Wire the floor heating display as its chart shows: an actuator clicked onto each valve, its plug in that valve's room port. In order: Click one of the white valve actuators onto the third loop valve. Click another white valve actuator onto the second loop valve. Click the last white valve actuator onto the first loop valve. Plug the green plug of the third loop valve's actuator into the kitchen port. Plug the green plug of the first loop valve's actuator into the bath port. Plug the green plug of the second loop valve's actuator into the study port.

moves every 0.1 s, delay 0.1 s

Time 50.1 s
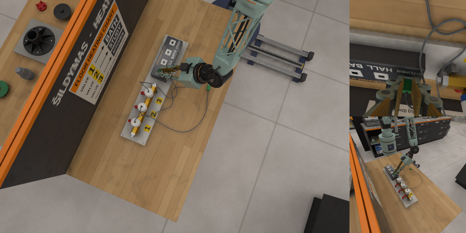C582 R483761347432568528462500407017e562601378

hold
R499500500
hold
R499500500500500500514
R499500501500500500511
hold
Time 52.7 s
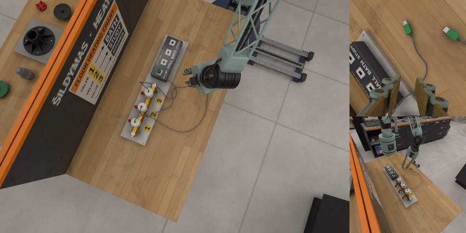C582 R514753337472591531531539413032e567588385

R512506497507490486500
R512506497507490486500
R512505497506490486500
R512505497506490486500
R511506497507490487500
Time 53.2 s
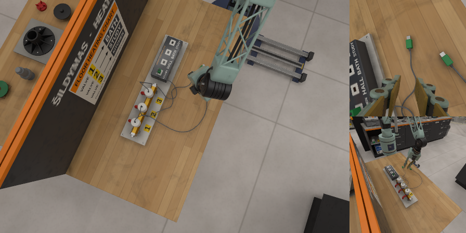C582 R521755335488591539558538428032e563595381

R512507497507490487500
R512506497507490486500
R511506497507490487500
R512507497508490487500
R512506497508490487500
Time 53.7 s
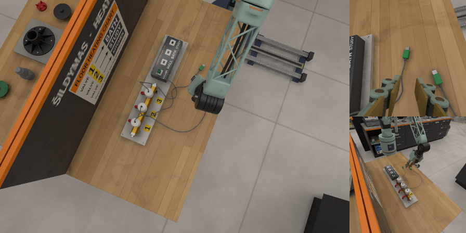C582 R528758333501587549579530446032e561607375

R511506497507490487500
R512506497507490487500
R512507497508490487500
R512508497508490487500
R512507497508490487500
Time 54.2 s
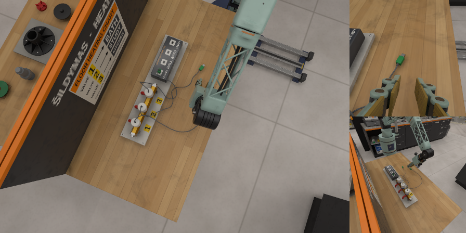C582 R535761331510578562593514467032e560622367

R515508496507491488500
R519511495506493491500
R517510496504495494500
hold
hold
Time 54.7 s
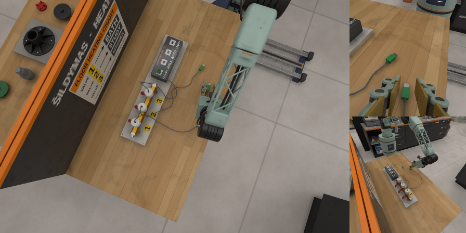C582 R543766328513570571598500482032e563638360

hold
hold
R500510501
R500520501500501500500
R500522501
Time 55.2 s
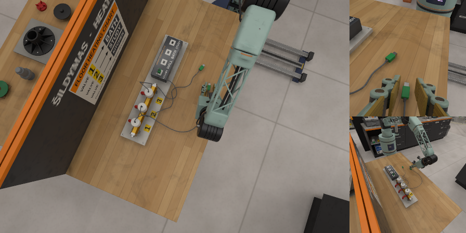C582 R543768329514570571598500481032e563640360

R500518501
R500511500
R499506499
hold
R500500500
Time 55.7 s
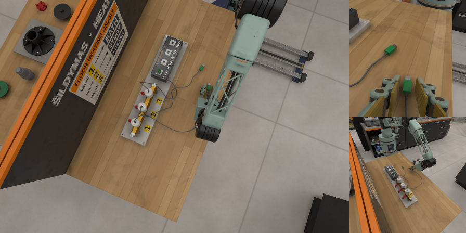C582 R542775329514569571598500480032e562647358

R500500500500500500500
R500500500500500500475
hold
hold
hold
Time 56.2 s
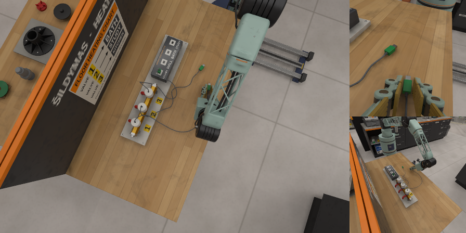C582 R542775329514569571598500480017e562647358

hold
hold
R500497500
R498484502499502502500
R496470505498504505500
R494469507495507508500
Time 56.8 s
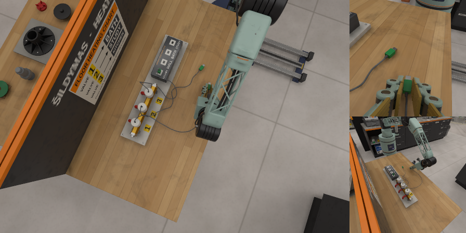C582 R542771329514570570598502478017e562644359

R492477507493510511500
R490483508493511512500
R490485509493511513500
R490487510493511513500
R490489511493511513500
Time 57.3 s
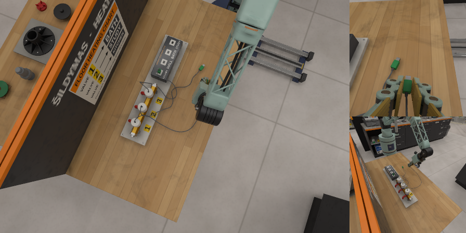C582 R537760334510581558589519459017e561618368

R489490511493511513500
R488491511493511513500
R488491512493511513500
R488493512493511513500
R488493512494510513500
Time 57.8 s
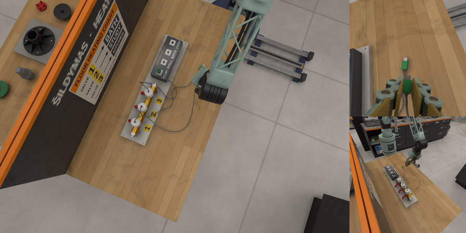C582 R531755341500589546571532437017e562599379

R488494512494510513500
R488495513494511514500
R487495513493511514500
R488495513493510513500
R488495513494510513500
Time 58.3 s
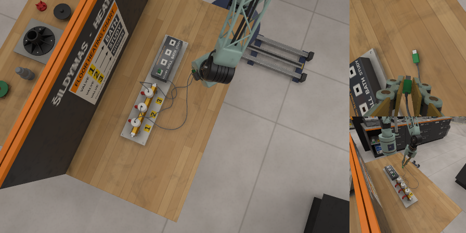C582 R524753348486593535547537420017e564585388

R487496513494511514500
R487498513494511514500
R487498513494511514500
R487497513494511514500
R487498513494511514500
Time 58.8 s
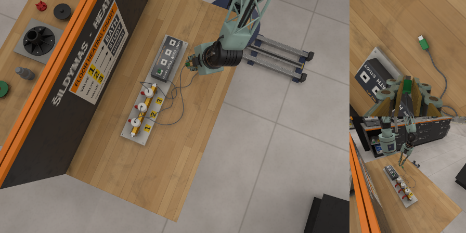C582 R516751355470591528519534408017e567577394

R487499513494510514500
R487499513494510514500
R487499513494511514500
R487500513494511514500
R486501513494511514500
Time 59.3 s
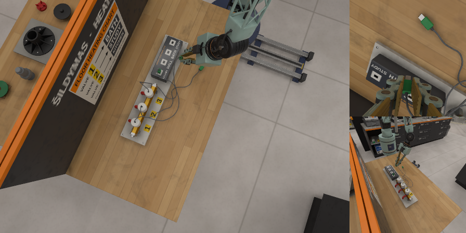C582 R509751363454586524491522403017e569575395

R485501513494511514500
R485502513495511514500
R484504514495511514500
R482506515495511514500
R480508516496507510500
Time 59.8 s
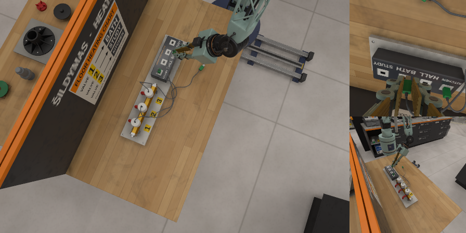C582 R501752370440576525467505406017e569578392

R481510515498503506500
R488506510
R496502502
R500499500
R500501500501501500500
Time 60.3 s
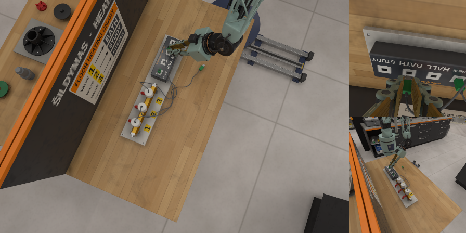C582 R495755375436572526462500407017e564583390

R500501500
R500500499500500500500
hold
hold
hold
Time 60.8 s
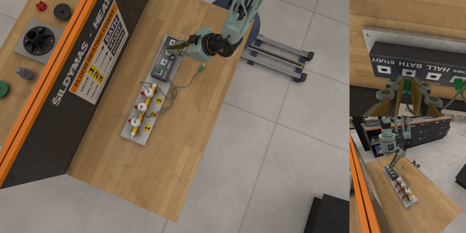C582 R495755375436572527462500408017e564583389

R498502501
R497504501
R498505500
R500505500
R500505500
R500506500
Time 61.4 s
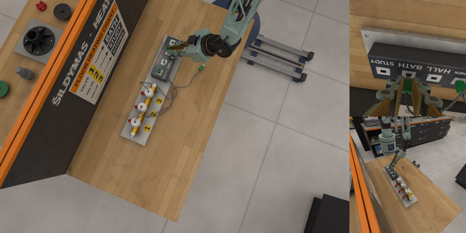C582 R494757375436572527462500408017e563585389

R500506500
R500506500
R500507500
R500507500
R500508500
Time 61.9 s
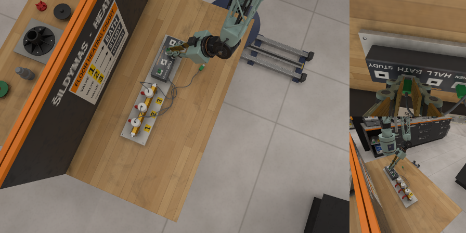C582 R494760375435572527462500408017e563587387

R499509501
R499508501
hold
R499506500
R499504500
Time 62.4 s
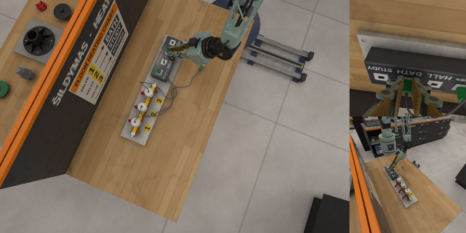C582 R494761375434570527462500408017e563589385

R499502501
R499500501
R499499500
R499499500
hold
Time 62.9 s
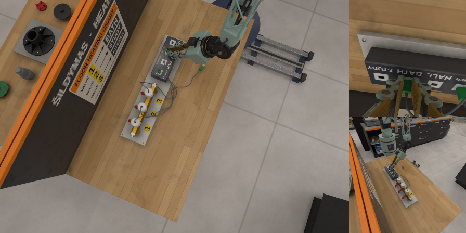C582 R494761375436572527462500408017e563588387

hold
R500499500500500500514
R500499500500500500511
hold
hold
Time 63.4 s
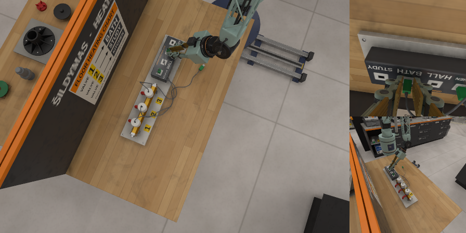C582 R494761375436572526462500408027e562587387

R502498499
R512487495
R521477491501500499500
R526474489502498496500
R523480490502496492500
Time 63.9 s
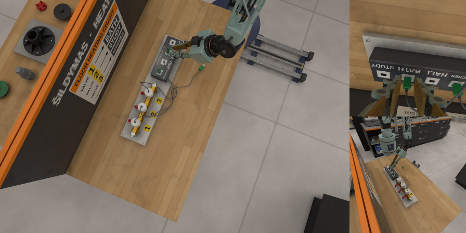C582 R499755373436572526462500407028e567583389

R517488493503494488500
R512495494504492485500
R509500494504492483500
R509501495504492483500
R508503495503492483500
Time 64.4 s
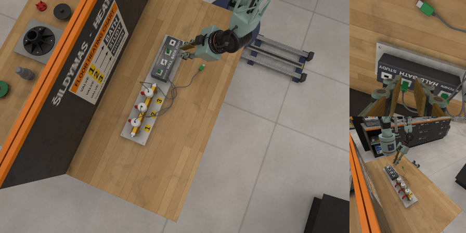C582 R508749369450583524476513404028e570573397

R509504496503492483500
R508504495503491483500
R508505495503491482500
R508505496503492482500
R507506496503492483500
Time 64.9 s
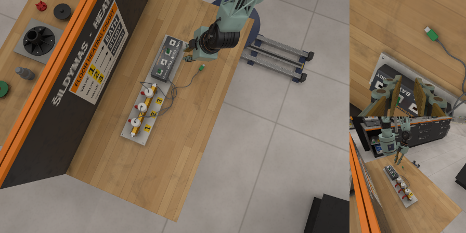C582 R513751367472593524498524403028e563571401

R507506495503491483500
R507506496503491483500
R507507496503492483500
R507508496504492483504
R507507496503492483500
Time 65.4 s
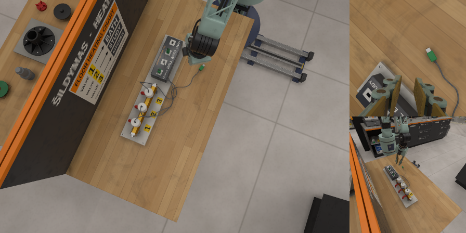C582 R517754364496596528521529407028e554577400

R508507496503492483500
R507507496503492483500
R507508496504492483500
R507507497504491483500
R507508496503491483500
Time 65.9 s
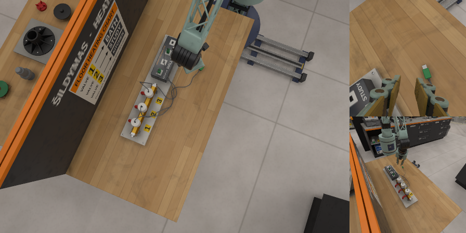C582 R522757362519591537544525414032e545589395

R507508497504492483500
R507508497504492483500
R507508497504492483500
R506508497504492484500
R507508497504492484500
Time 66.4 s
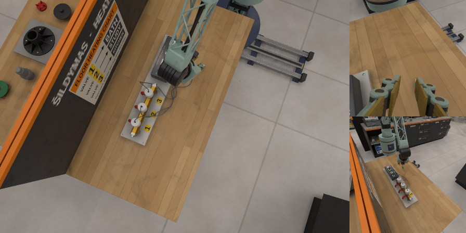C582 R526760360538579548565514425032e537606387

R508508497504492484500
R510511495504493486500
R512513494503495490500
R508509497502498494500
hold
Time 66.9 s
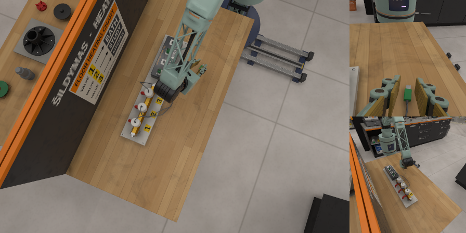C582 R531765357548565559576501435032e534626379

hold
hold
R501510501499500500500
R501519501
R500522500
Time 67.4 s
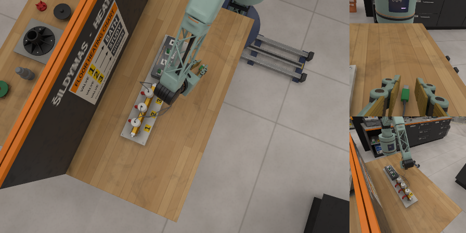C582 R531767358550564559577500436032e533629378

R500518500
R500511500
R500504500
R500501500
hold
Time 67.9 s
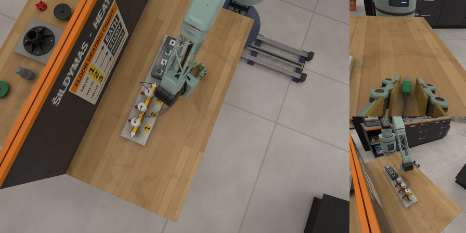C582 R531775358550564559577500436032e532635376

hold
R500500500500500500475
hold
hold
hold
hold
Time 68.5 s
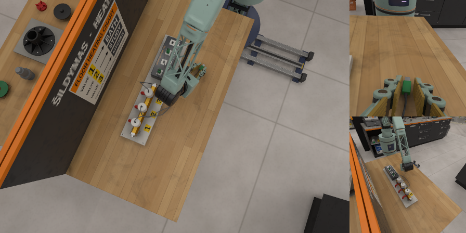C582 R531775358550564559577500436018e532635376

hold
R500498500499500501500
R499485501499502503500
R498473502499504506500
R496473503497506510500
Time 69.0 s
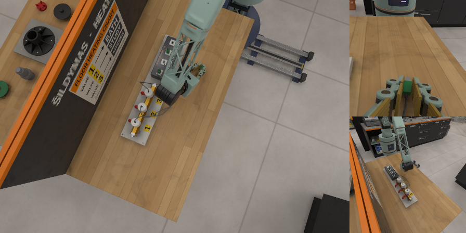C582 R531773358549565558576501435017e532631377

R496480504496508514500
R495484504496509515500
R495485504496509515500
R494486506497509516500
R493487507497509516500
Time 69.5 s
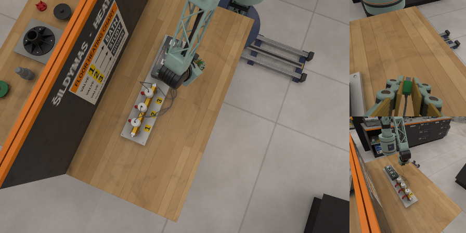C582 R529762360540579546563513423017e537606387

R492488507496508516500
R492489508496508516500
R492490509497509516500
R492491510497509516500
R491492510497508516500
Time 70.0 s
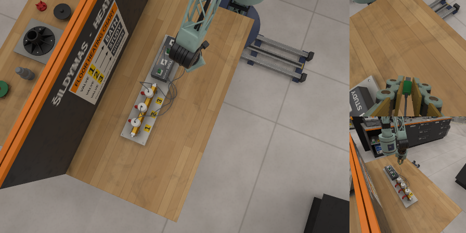C582 R525756365522591534542523412017e545586397

R491493510497508516500
R491494510497509516500
R491494511497509516500
R490494511497509517500
R489496511497509517500
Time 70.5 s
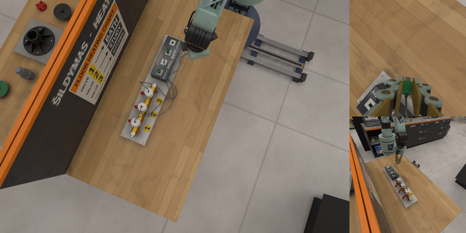C582 R520752371500597526518525405017e553573405

R489497511497508516500
R490498511498508516500
R490498511498509516500
R490498511498509516500
R490499511498508516500
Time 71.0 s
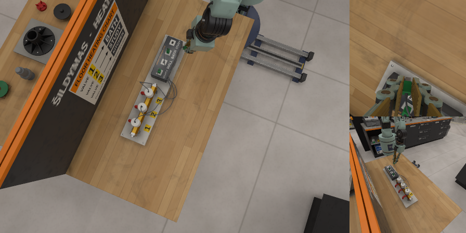C582 R514751377476595521494520402017e560567408

R490500510498508516500
R489501510498509516500
R488502510497509517500
R487504510497509517500
R486505511498509517500
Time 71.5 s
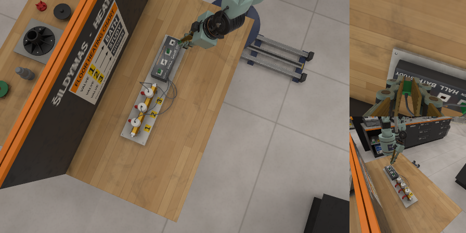C582 R508751383455587521473509404017e565568404

R484507512499507514500
R483510512499504509500
R487509508
R494504503500500502500
hold
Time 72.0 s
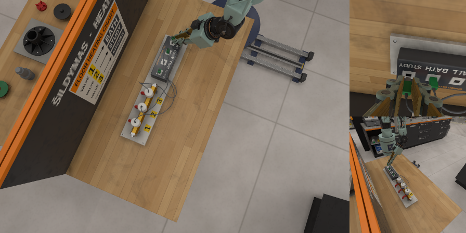C582 R500755389442578524462500408017e563576397

hold
hold
hold
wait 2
R500501500
R499503500
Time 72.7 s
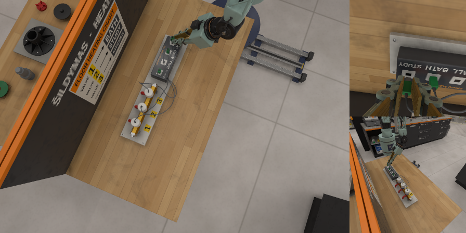C582 R500755389441577524462499407017e563576397

R499504501501500501500
R499505501
R500506500
R500506500
R500505500
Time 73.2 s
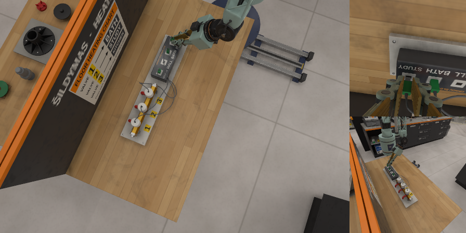C582 R500758389440576525462500408017e562579395

R500505500
R500506500
R500507500
R500507500
R500508500
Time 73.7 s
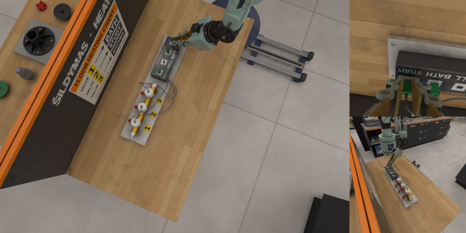C582 R500760389439576525462500408017e562581393

R499509501
R500508501
hold
hold
R499504501
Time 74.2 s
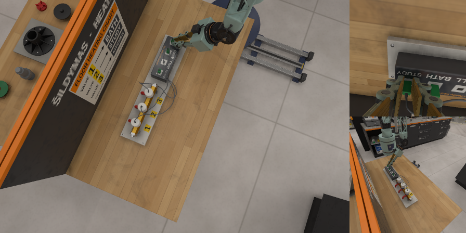C582 R500761389438575525462500407017e562583391

R499502501
R499501501
R499500501
hold
R500500500
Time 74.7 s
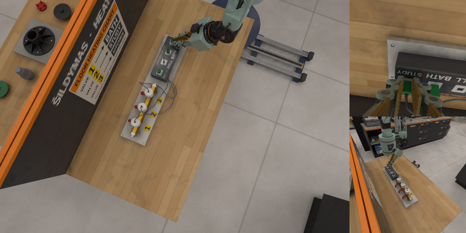C582 R500761389440576524462500407017e561582392

hold
hold
R500500501500500500515
R500500501500500499511
hold
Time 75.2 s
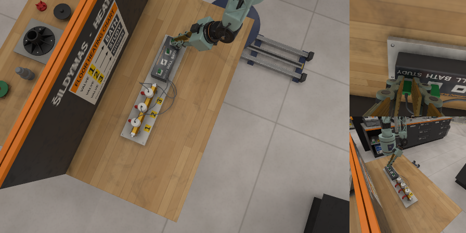C582 R500761389440576524462500407017e561581392

hold
R502497498
R509486495
R517474493500500500532
R522465491
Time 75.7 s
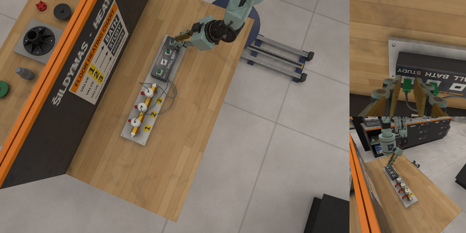C582 R502757388441577524462500407028e563579394

R522461491
R520458492501501500500
R517459493
R514465494
R509473496
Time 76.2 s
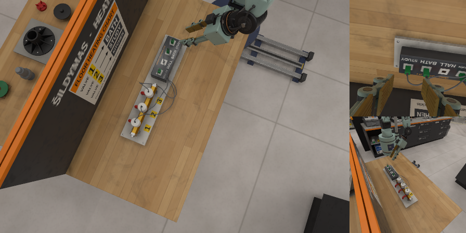C582 R514735383440577524462499407060e578562405

R504486498
hold
hold
hold
hold
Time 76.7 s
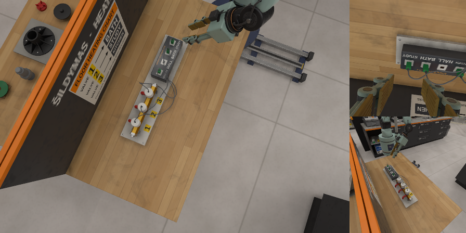C582 R515730383441577525462500408060e581558409

hold
hold
hold
hold
hold
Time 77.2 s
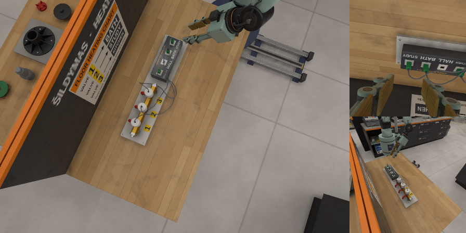C582 R515730383441576525462500408060e581558409

hold
